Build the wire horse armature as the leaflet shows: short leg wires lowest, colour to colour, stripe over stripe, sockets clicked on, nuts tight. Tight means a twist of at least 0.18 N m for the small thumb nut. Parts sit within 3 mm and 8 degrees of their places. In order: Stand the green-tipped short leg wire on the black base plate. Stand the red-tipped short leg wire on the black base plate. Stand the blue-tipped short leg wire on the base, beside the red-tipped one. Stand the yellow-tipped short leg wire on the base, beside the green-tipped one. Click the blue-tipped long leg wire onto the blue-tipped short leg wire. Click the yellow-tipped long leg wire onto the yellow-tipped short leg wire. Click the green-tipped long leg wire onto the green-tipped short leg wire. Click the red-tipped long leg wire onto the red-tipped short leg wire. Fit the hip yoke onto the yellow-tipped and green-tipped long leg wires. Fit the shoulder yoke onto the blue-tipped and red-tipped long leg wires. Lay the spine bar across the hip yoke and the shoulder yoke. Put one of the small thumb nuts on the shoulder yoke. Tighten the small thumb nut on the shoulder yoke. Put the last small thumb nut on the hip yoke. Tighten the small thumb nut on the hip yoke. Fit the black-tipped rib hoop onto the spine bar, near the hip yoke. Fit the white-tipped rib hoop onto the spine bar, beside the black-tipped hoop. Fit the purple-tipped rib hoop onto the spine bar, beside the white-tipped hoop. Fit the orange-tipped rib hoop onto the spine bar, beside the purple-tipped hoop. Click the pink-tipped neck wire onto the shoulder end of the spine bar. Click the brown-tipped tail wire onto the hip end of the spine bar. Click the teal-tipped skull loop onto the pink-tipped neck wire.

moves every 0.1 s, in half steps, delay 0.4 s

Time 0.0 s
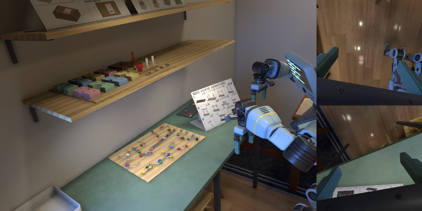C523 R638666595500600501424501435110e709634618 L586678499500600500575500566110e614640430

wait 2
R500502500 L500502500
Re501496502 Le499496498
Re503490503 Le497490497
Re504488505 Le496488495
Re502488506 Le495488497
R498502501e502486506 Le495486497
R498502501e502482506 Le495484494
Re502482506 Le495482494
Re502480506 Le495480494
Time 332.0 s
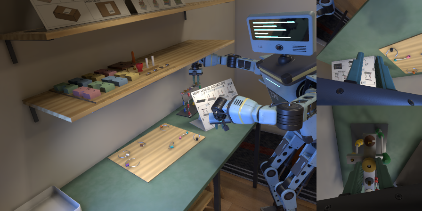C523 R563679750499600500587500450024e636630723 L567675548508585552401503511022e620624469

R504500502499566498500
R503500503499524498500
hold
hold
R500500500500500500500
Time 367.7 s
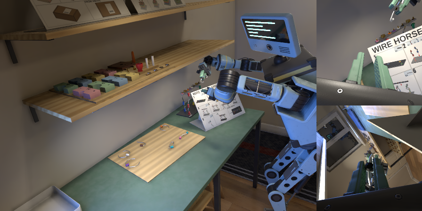C523 R565646684462536415548586515015e662640720 L558653637447510584572559538021e574603529

R469524572529512520500 L445544411507468489500e500556440
R471522565532510520500 L445542408505468488500e504548442
R478520562532510517500 L447542407504468486500e508532450
R485516557534510516500 L448536408504468486500e510516453
R489514550536512515500 L447536407502468483500e512510451
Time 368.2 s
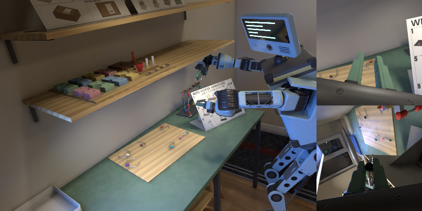C523 R559652707445545430534589530015e661640720 L545665615427509568563549560021e570620513

R489514540534512513500 L448534405500470482500e513502450
R487512534533510515500 L448532403499472480500e516498450
R481506531533506515500 L448530403499472480500e517494452
R481508524534504513500 L448530403499472477500e522508448
R484506518536504512500 L448532405499472477500e524514447
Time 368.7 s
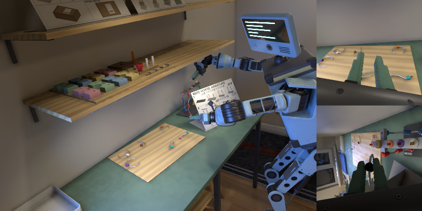C523 R553658724431553450523581554015e662639720 L531676590412517544547539579021e573628498

R493504516536506509500 L448534405500474474500e521506457
R501504514537508504500 L449538407500476474500e518494465
R507502512536508499500 L451536409500478474500e516492472
R510500512536510496500 L452538410501480473500e512492480
R513500513535510492500 L453540409503480472500
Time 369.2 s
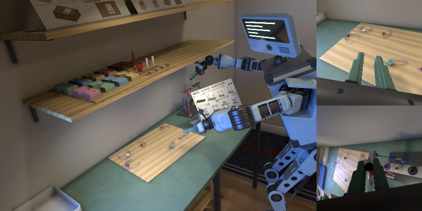C523 R549660732421555472518563575015e665640721 L517684564408534520532532589021e578629484

R514506514533510483500 L456540409504480473500
R516506516529510479500 L459536407505482475500
R516506516524510472500 L462536404508482475500
R516506516518510472500 L467534403511484475500
R514504517517508476500e478480495 L470532403512484477500
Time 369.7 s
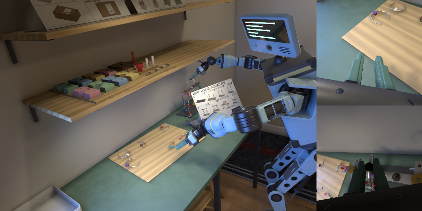C523 R550661736420560500524532592015e670637723 L502696536419558501518524595021e582628477

R510508512512506483500 L471532402513484479500
R506510508508504488500 L472530404513484479500
R504512505504502492500 L475528409512486480500
L477524425510488484500
L484518443508490488500
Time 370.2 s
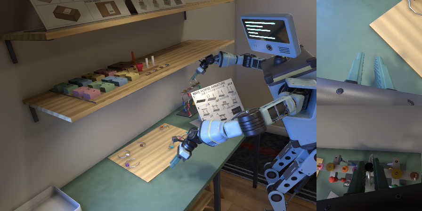C523 R554662740434573519535507593015e666632722 L494705513433574495508514599021e585629473

L488512460506494492500
L492508475503496495500
hold
hold
hold
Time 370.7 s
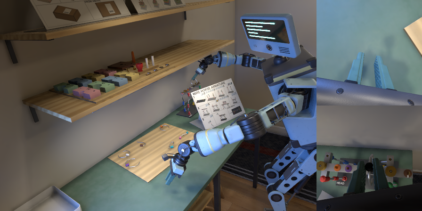C523 R555664741441577525538499593015e664632722 L487712488448585496496502600021e584634474

R499512498498502501500
R496524498
R496532498498502501500
R498532501
R500526500
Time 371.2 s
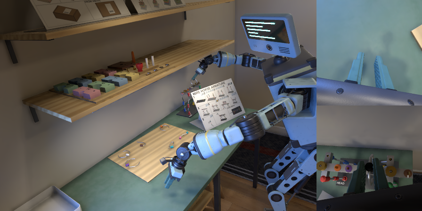C523 R555664741441577525538499593015e664632722 L486713485450587497494500600021e583636475

R501518502
R500510500
R500504500
hold
hold
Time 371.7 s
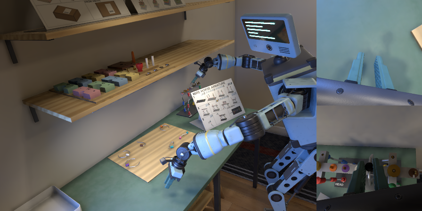C523 R554671741441576525539501592015e664634721 L486713485450587497494500600021e583636475

R502502499
R502504499
R502506499
R500510500
R500510500
R500508500
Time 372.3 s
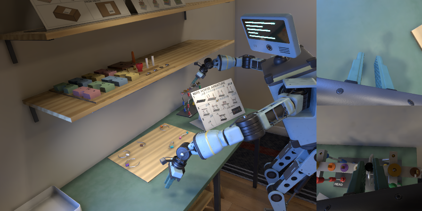C523 R554673741440576525539501592015e664635722 L486713485450587497494500600021e583636475

R500506500
R500508500
R500508500
R500510500
R500506500
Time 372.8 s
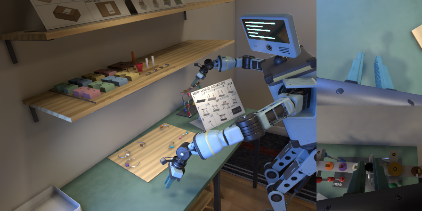C523 R554675741440577525539501592015e665635722 L486713485450587497494500600021e583636475

R500506500
R500506500
R500510500
R500512500
R500516500500500500500
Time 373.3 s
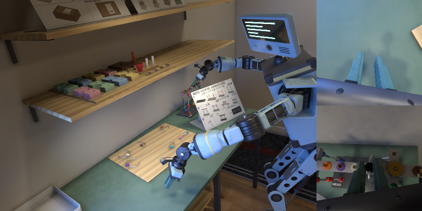C523 R554677741440576525539501592015e665636722 L486713485450587497494500600021e583636475

R500522500
R500526500
R498502501500500500500
hold
hold
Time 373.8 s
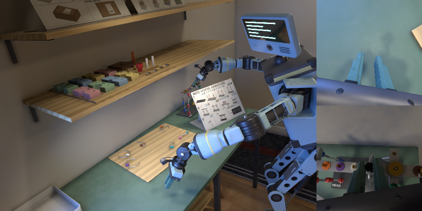C523 R554677741439575525539501592015e665637722 L486713485450587497494500600021e583636475

hold
hold
R498500501499500498517
hold
R500500500500500500500
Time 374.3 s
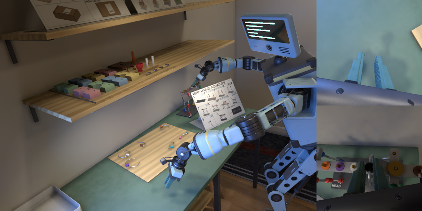C523 R554677741439575525539501592015e666637722 L486713485450587497494500600021e583636475

R500500500
R503496497
R515482493
R526464481501498502500
R526452453505490506500
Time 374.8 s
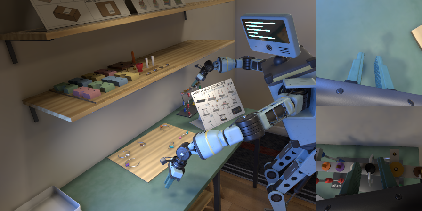C523 R554677741439575525539501592032e665637722 L486713485450587497494500600021e583636475

R516450422507482512500
R502460405510478515500
R493470400511474517500
R487472396512472518500
R489470395511472520500e500498500
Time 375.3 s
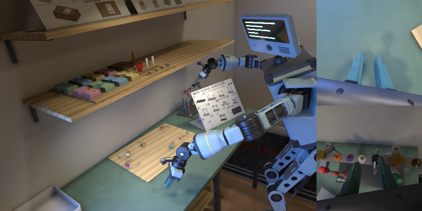C523 R559669734435572524534500594032e671635723 L486713485450587497494500600021e583636475

R489474392511472520500e497496500
R492476393511472517500
R493480391511470517500
R499484392511468514500
R503488391511468514500
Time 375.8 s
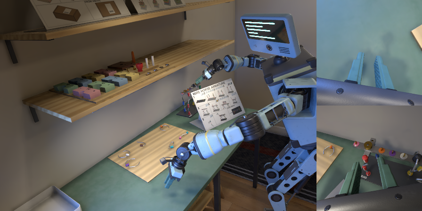C523 R557660706420558513512494599032e675635724 L486713485450587497494500600021e583636475

R506492391510468512500e481506495
R513500393510466510500e481504495
R516504394512466508500e478506495
R519510397512466505500e474508493
R520510395512466505500e468506490
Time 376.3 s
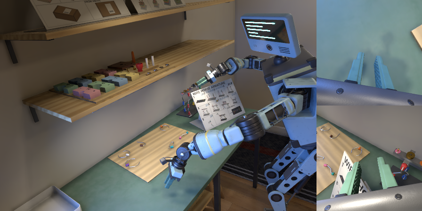C523 R557656677411546495485483597032e671637723 L486713485450587497494500600021e583636475

R517512395514466504500e460506486
R513510393514466504500e448502481
R505506392518468503500
R499504392521472503500
R490502394524474501500e412486453
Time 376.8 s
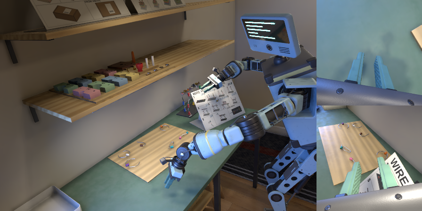C523 R563658649414542472458470586032e664638721 L486713485450587497494500600021e584636475

R484504396526476500500e410474444
R487506399527476501500e413470435
R493514400528478500500e420474434
R499520405527478498500e426476429
R502520408527478498500e434474430
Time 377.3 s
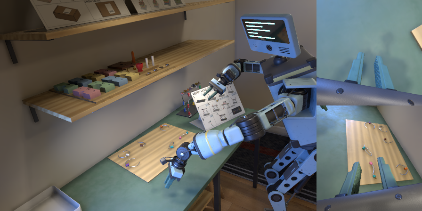C523 R563659623421546458440456567032e645638713 L486713485450587497494500600021e583636475

R503522422523480499500e448478437
R505518437518484500500
R504512455513488500500
R503508469510492500500
R501504486
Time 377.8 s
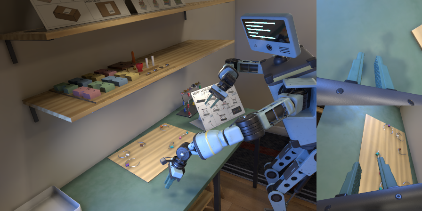C523 R562663596431557456428443539032e624630694 L486714485450587497494500600021e583636475

hold
hold
hold
hold
B500502498
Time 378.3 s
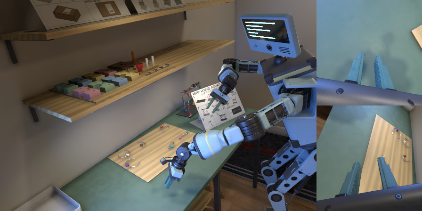C523 R562666585435562456425439525032e618627684 L486713485450587497494500600021e583636475

B500505495
B500508491
B500512487
R499500498 B500515484
B500518481
B500521478
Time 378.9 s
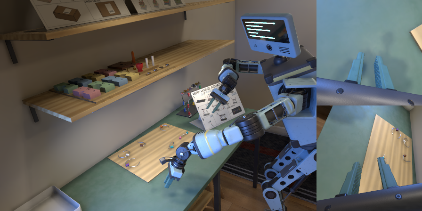C523 R562666585434562457425439526032e618628684 L485713486450587497495500600021e583636475

B501524474
B501527471
B501529469
B501531467
B501533465
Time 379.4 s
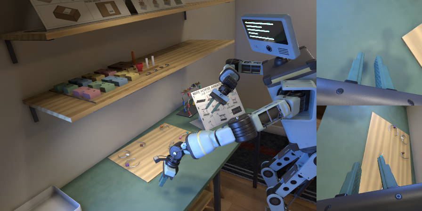C523 R560666585432562461427439531032e622628680 L477713491450587500501500600021e574636473

B501534463
B501536461
B501538459
B501538459
B502539458
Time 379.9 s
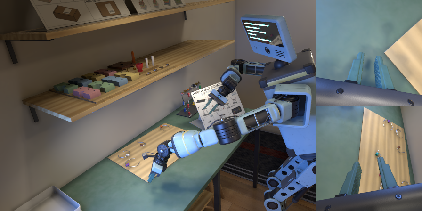C523 R557666584428562469431439539032e629628672 L463713501450587506513500599021e556636472

B502540457
B502540457
B501539458
B501539458
B501539458
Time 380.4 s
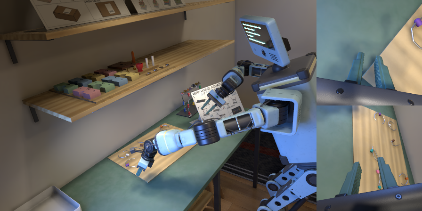C523 R552666584424562480438439549032e637628660 L447713516452587514528500596021e535636474

B501538459
B501536461
B501534463
B501533465
B501531467
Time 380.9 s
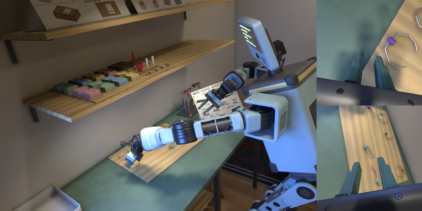C523 R547666586422562493446439558032e643628646 L432713535455587521542500591021e513636479

B501528469
B501526472
B501524475
B500521478
B500517481
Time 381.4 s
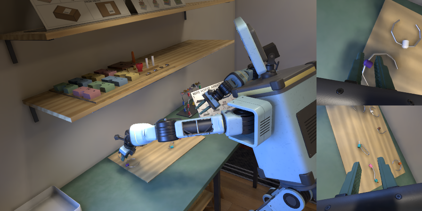C523 R543666587421562504455439565032e646628634 L422713553458587527555500584021e494636486

B500514484
B500511488
B500509491
B500505495
hold
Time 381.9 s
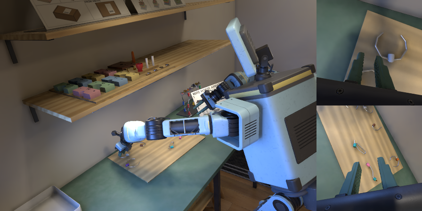C523 R540666588422562511461439569032e648628626 L417714565461587531562500579021e483636493

hold
L493516511500500500503
L482534520500502500500
L476548525
L475548523
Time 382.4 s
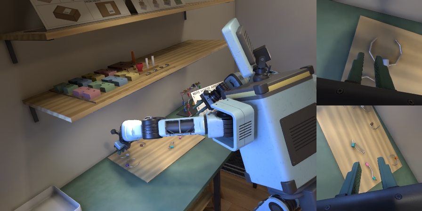C523 R539666589423562513463439570032e648628623 L415714569462587532564500577021e479636495

L481540518
L488528510
L494514505
hold
hold
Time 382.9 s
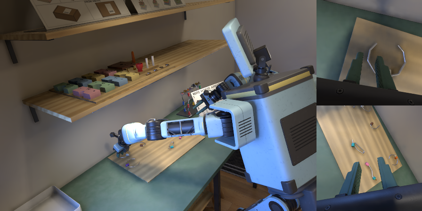C523 R539666589423562513463439570032e648628623 L412721573462587532565500576024e483646506

hold
L499500498500500500476
hold
hold
hold
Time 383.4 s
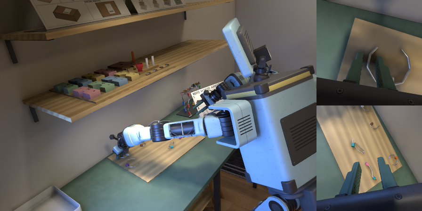C523 R539666589422562513463439570032e648627623 L410726575462587532565500576024e487651512

hold
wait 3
R500500500500500500504 L501474502
L508450504499502498500
L539438507495504491500
L579446510490508485500e476430458
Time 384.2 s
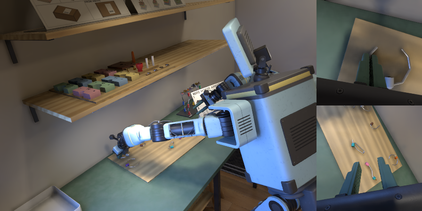C523 R539666589422562513463439570032e648628623 L409726575462587532565500576003e487651512

L601456513488510479500e483438467
L611468515487512477500e490456482
L613474518485512476500e498466494
L614474515485512476500e498472501
L615472517487512475500e501476504
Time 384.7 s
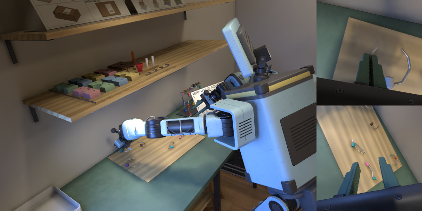C523 R539666589422562513463439570036e648628623 L417715576467589531567499574003e482639504

L615472517487512475500e503480513
L615470520485512476500
L613472518484512474500
L612472517485512476500
L612472517487512475500e510488531
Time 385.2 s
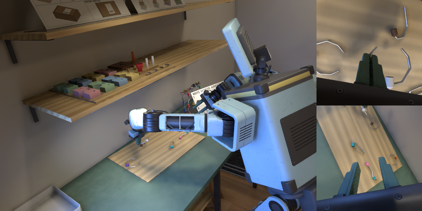C523 R539666589422562513463439570036e648628623 L444708580487597522573494568003e480630501

L611472515485510476500e514484535
L614470515485510476500
L612468517485512476500
R497504500 L608472515485512476500
R484512500 L594474513488510479500
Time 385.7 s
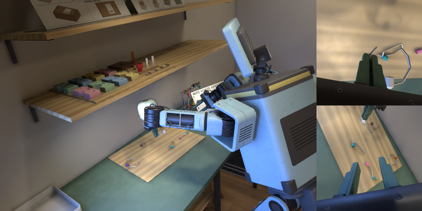C523 R539666589422562513463439570036e648628623 L474700585510599510578486561003e482626507

R472522500499498498500 L576480510492508484500e514496527
R469526500 L555486507494506487500e512496524
R473522499497500500500 L538488505495504491500
R484512500 L520494502
L507498502
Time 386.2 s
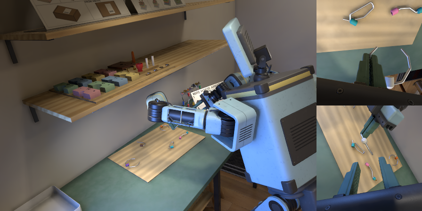C523 R538667589422562513463439570036e647628623 L505692589533594494580476555003e487625517

hold
hold
hold
B501498502
B501494506
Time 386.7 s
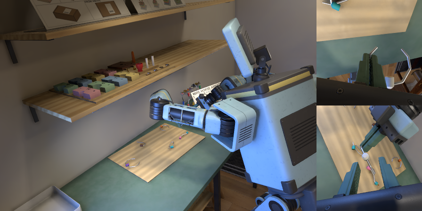C523 R533671589423563512462440571036e642631622 L514689591539592490580472554003e489624521

B502488511
B504483515
B505479519
B506475522
B506471526
B507469529
